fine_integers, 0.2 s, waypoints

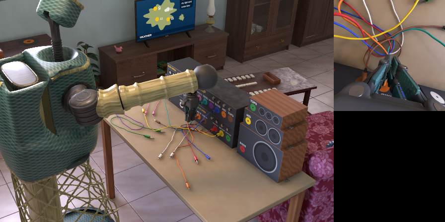R 757 -56 59, -1 -1 -100, 2 100 -1, 5. Base. Camera -526 -1670 1350, 49 70 -52, 83 -56 1
75685,-5608,5887,-281,-31351,115,516,0,0,0

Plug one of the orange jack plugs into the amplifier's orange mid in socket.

76650,-5630,5866,-382,-31311,66,0,2,1,5
